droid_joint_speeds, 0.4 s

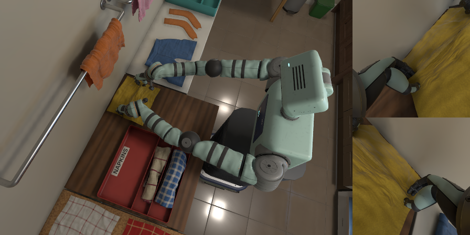R joints 74 16 -35 40 45 -70 55, 727 -117 11, -1 0 -100, 100 -6 -1, 15, tips 14 30 101, 17 55 103, 3 60 104. L joints 83 11 -49 22 59 -56 42, 738 84 12, -1 0 -100, -100 5 1, 22, tips 13 -24 103, 18 -57 104, 3 -60 104. Torso joints 202. Base. Camera 424 425 1024, 4 -38 -92, -95 -31 8

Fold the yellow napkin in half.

[0.00, 0.01, 0.01, 0.02, 0.00, -0.02, 0.01, 0.99, -0.005, -0.032, 0.022, 0.001, 0.012, 0.010, 0.000, -0.001, 0.006, 0.05, -0.05, 0.02, -0.12, 0.02, 0.04, -0.07, 0.54, -0.006, 0.075, 0.021, 0.003, -0.051, 0.013, -0.003, -0.020, 0.007, 0.001, 0.000, 0.000, 0.000]
